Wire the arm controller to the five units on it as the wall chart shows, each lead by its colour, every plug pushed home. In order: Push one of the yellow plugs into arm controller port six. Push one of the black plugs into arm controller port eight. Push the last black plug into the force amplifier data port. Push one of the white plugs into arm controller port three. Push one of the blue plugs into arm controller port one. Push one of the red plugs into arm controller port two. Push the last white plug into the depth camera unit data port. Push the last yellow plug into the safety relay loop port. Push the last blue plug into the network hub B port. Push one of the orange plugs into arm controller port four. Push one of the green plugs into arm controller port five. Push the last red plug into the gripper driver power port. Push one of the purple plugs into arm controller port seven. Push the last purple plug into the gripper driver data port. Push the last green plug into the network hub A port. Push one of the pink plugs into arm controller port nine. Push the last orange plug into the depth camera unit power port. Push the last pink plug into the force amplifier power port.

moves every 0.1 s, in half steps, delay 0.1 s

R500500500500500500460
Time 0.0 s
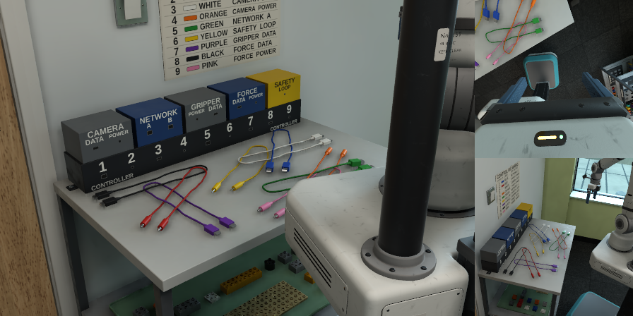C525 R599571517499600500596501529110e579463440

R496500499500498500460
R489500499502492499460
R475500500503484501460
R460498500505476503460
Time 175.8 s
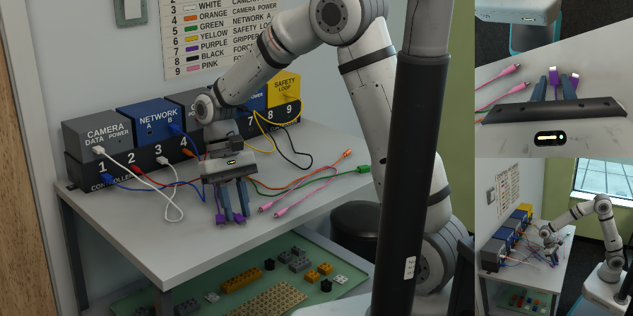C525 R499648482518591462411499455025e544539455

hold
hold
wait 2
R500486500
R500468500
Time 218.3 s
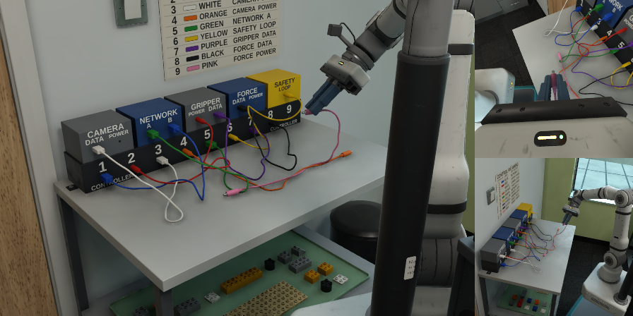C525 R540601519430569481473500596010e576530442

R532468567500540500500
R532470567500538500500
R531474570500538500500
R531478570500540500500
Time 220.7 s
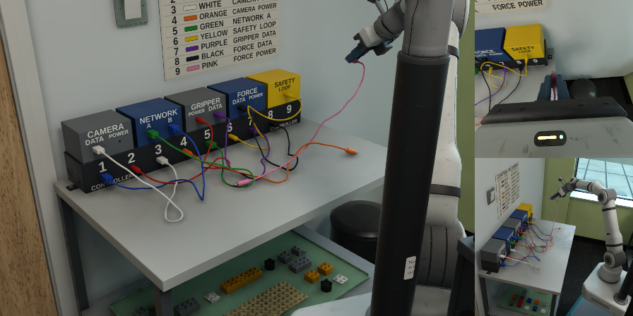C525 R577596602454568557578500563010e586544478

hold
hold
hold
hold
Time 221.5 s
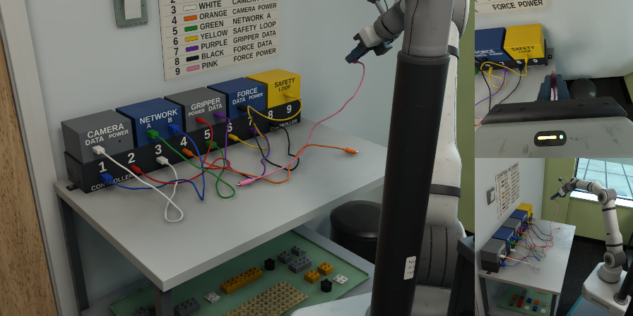C525 R577596602454568557577500563010e586544478

hold
R503496501
R508494504
R525498511
R546504519
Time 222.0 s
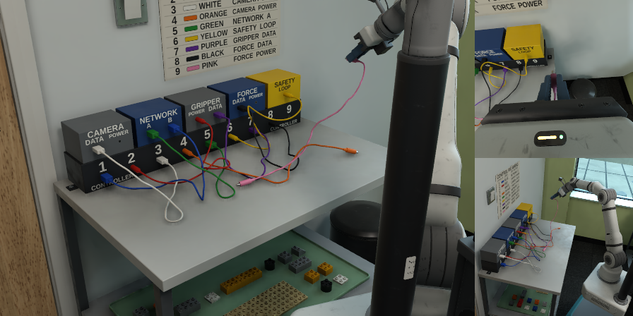C525 R578595603454568557577500563010e587545479

R570512528
R587522535
R586532540
R573540540
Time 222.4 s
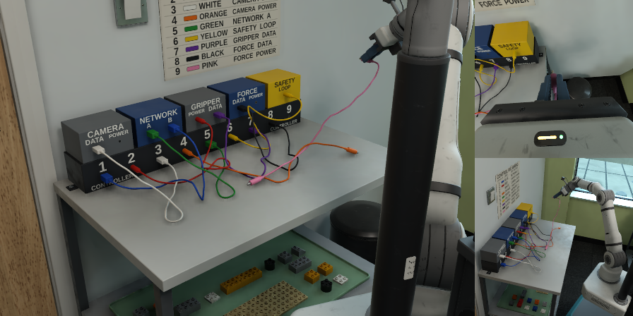C525 R591598608453568556577500563010e593550485

R546548540
R517554539
R484568536
R460578532
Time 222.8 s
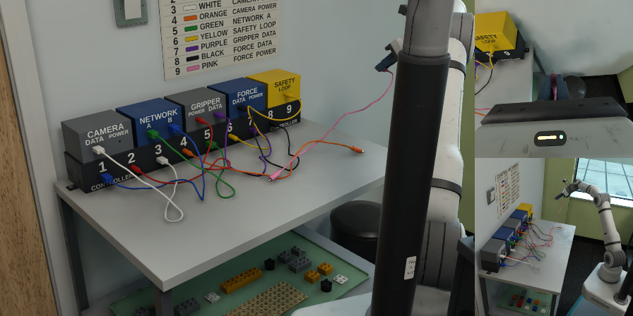C525 R601609617453568556577501563010e599562496

R440580521
R425572509500502500500
R417562489
R414554473
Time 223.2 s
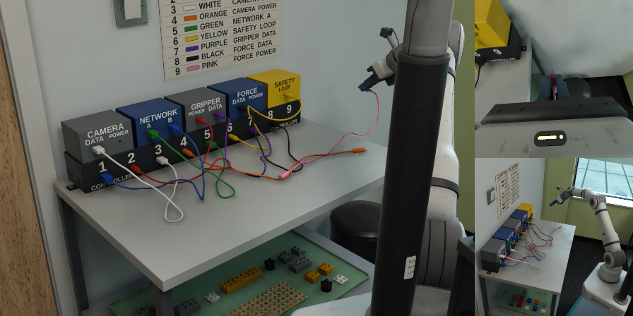C525 R590624621454568557578500563010e594563499

R413548458
R411542453
R411538451
R410534453
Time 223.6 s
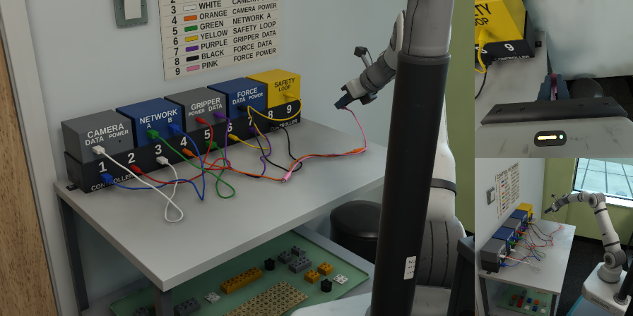C525 R572634613454568557578500562010e586557495

R410528468
R411522484
R422514506
R437508520
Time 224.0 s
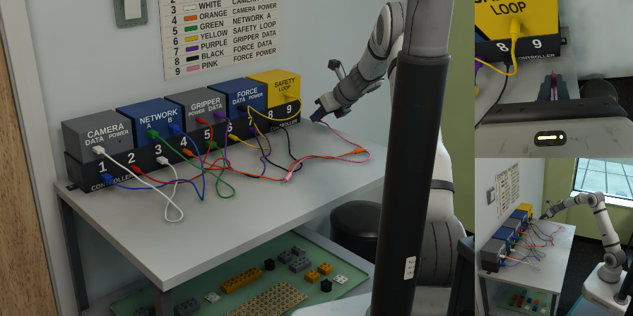C525 R553641607454568557578500562010e577554492

R457502524
R472502517
R488498508
hold
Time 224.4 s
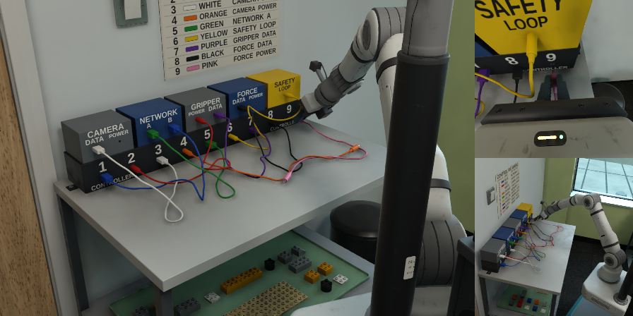C525 R543642611454569557578500562010e573557495

hold
hold
hold
R499500503
R496500508499500498500
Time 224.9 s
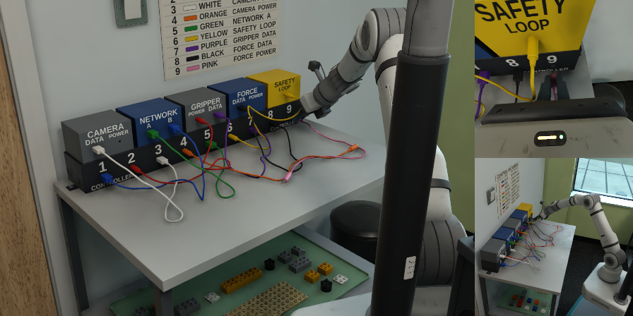C525 R543642611454568557578500562010e573557495

R494500508
R494500508
R494498508
R494498508
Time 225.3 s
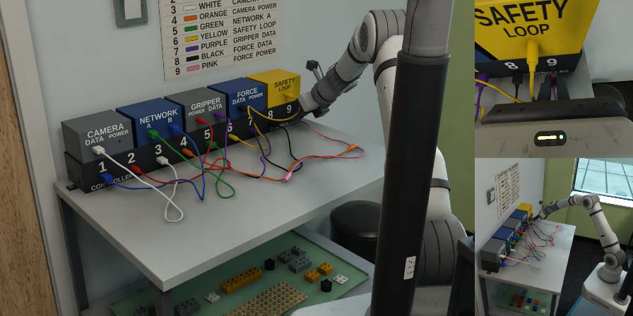C525 R542642612455569557578500562010e572558496

R494500506
R494498508
R492498509
R491498511
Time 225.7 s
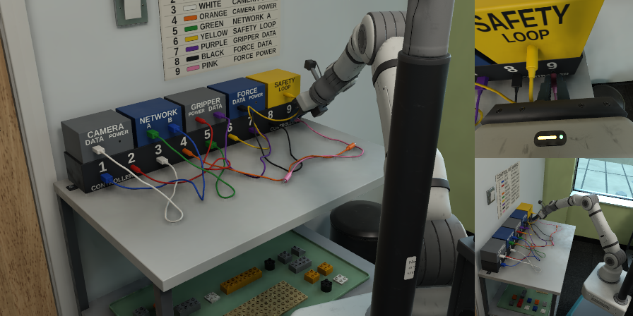C525 R541642614455569556578500563010e572559497

R489498512503500501500
R488498514
hold
hold
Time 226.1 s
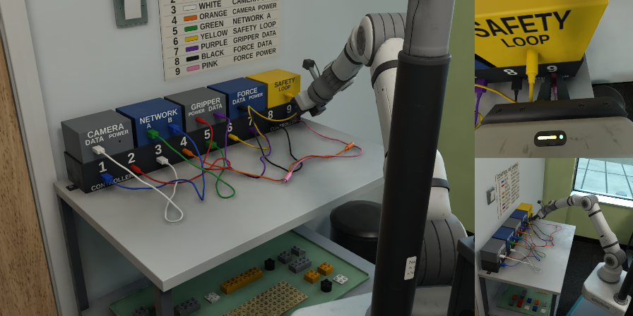C525 R540642615455569556578500563010e571560498

R497500503
R500500500500500500514
R500500500500500500512
R500500500500500500500
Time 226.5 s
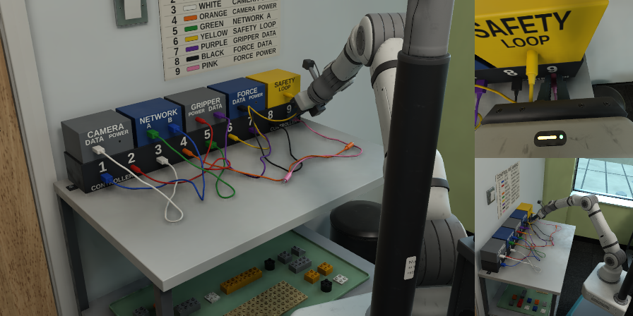C525 R540642615455569556578500563012e571560498

hold
R501500497
R509498489
R519496479503500501500
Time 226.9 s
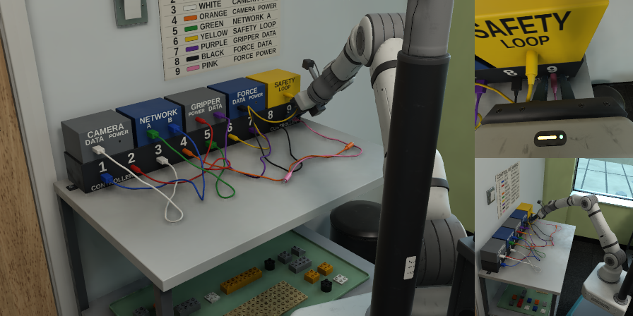C525 R540642615455569556578500563022e571560498

R534494462
R551492448503502501500
R558488439500508500500
R561484441495516497500
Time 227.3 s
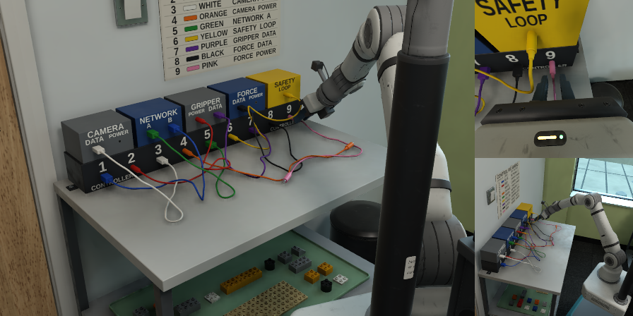C525 R546641608455568557578500562022e574554493

R558484444492524494500
R555484449490532495500
R544486454488536495500
R533488460487536494500
